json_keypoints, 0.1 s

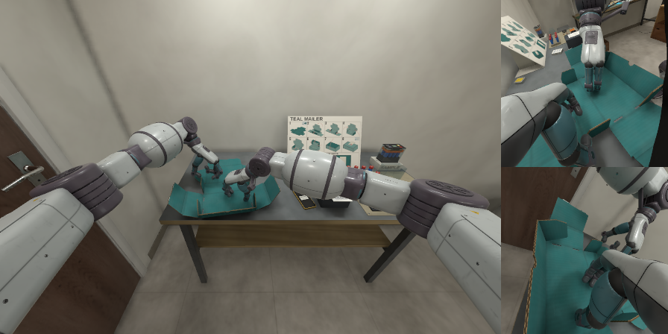R 790 59 23, 10 -3 -99, 45 89 2, 60, tips 18 18 152, 29 99 154, 6 98 154. L 880 215 54, -24 17 -95, -4 98 19, 28, tips 24 -25 133, 25 -92 135, 8 -54 93. Base. Head 0 34. Camera 236 0 560, 83 0 -56, 0 -100 0
{"right": {"points": [777.7, 62.6, 142.7, 772.1, 23.6, 22.5, 808.3, 94.6, 24.3], "thumb": [18.4, 18.3, 152.5], "index": [29.4, 98.6, 154.4], "middle": [6.1, 98.1, 154.2]}, "left": {"points": [908.9, 194.5, 168.6, 878.8, 239.2, 58.7, 880.5, 191.8, 49.6], "thumb": [24.3, -24.5, 133.3], "index": [24.6, -92.1, 135.2], "middle": [8.5, -54.3, 92.7]}, "base": [0.0, 0.0, 0.000], "head": [-0.001, 0.601]}

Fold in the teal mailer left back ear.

{"right": {"points": [777.8, 61.4, 128.2, 771.3, 20.5, 8.0, 809.3, 95.1, 9.8], "thumb": [23.5, 14.3, 153.7], "index": [29.6, 98.6, 154.4], "middle": [5.6, 98.2, 154.3]}, "left": {"points": [915.4, 193.0, 165.4, 881.1, 239.6, 57.4, 883.0, 191.9, 47.3], "thumb": [24.6, -24.5, 133.0], "index": [24.7, -91.7, 135.2], "middle": [8.5, -54.3, 92.8]}, "base": [0.0, 0.1, 0.000], "head": [-0.004, 0.601]}
